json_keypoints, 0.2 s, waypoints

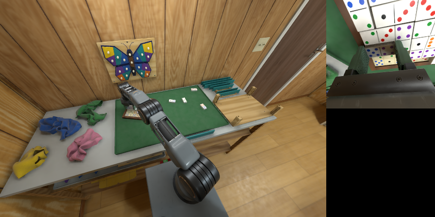R 655 229 48, 0 0 -100, -39 -92 0, 56. Base. Camera 16 144 689, 64 -19 -75, -28 -96 0
{"arm": {"points": [654.6, 229.0, 168.5, 669.5, 263.6, 48.4, 639.9, 193.9, 48.6]}, "base": [0.0, 0.0, 0.000]}

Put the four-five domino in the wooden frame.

{"arm": {"points": [654.8, 229.2, 166.9, 667.7, 259.2, 46.8, 642.0, 198.6, 46.9]}, "base": [0.1, 0.0, 0.000]}
